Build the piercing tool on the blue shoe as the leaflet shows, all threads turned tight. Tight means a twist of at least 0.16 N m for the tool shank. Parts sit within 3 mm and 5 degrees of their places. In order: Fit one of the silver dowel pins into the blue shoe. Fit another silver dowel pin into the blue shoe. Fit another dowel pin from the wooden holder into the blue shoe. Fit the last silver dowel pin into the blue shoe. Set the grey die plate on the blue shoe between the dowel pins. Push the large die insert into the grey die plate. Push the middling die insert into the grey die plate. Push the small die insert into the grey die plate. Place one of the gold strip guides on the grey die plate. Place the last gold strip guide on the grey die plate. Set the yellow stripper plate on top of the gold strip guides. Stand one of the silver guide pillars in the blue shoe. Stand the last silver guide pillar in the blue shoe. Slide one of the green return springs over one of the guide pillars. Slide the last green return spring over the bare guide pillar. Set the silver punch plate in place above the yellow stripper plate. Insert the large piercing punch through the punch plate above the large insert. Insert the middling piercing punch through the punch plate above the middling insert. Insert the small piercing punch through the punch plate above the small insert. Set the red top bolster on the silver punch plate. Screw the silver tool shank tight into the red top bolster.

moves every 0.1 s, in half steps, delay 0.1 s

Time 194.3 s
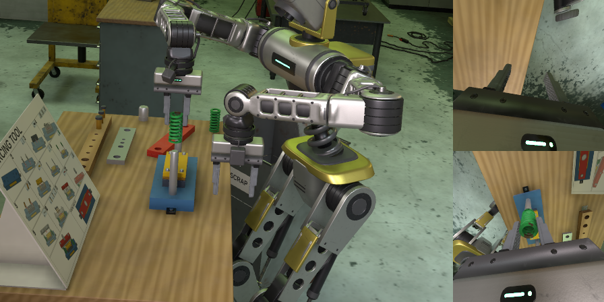C523 R482656655500600500400500499032e471604726 L518676609500600500600500501068e586614586

R500514500
hold
hold
R500500500
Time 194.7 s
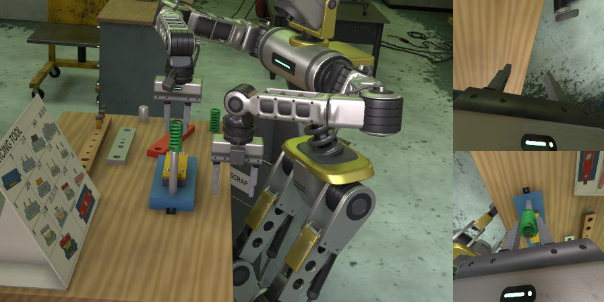C523 R482660655500600500400500499032e471606726 L518676610500600500600500501068e586614586

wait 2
R500500497
R500502493
R500504493
R501506496
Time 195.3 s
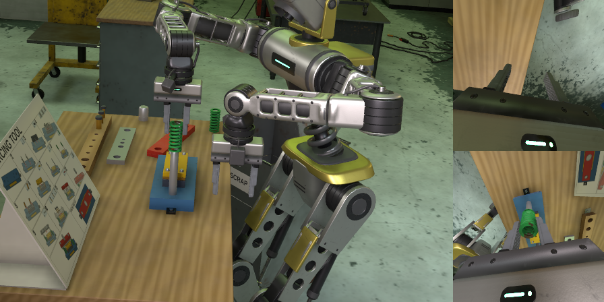C523 R482660654500600500400500499032e471606725 L518676610500600500600500501068e586614586

R500508500
R500510500
R500512500
R500516500
R498500499
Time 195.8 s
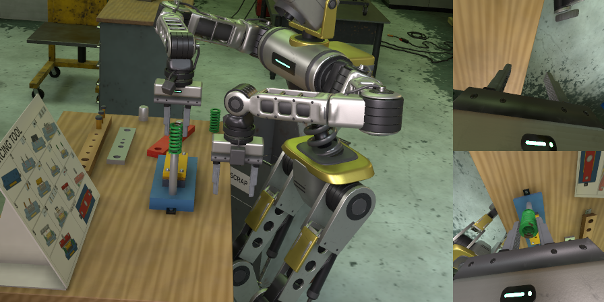C523 R482661653500600500400500499032e471607725 L518676610500600500600500501068e586614586

R500500500
R500500500
hold
hold
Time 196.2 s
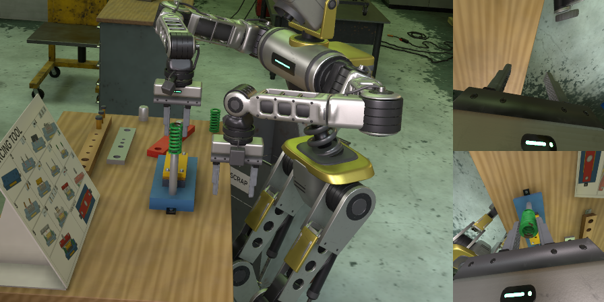C523 R482661653500600500400500499032e471607725 L518676610500600500600500501068e586614586

hold
R500494500
R500490500
R500490500
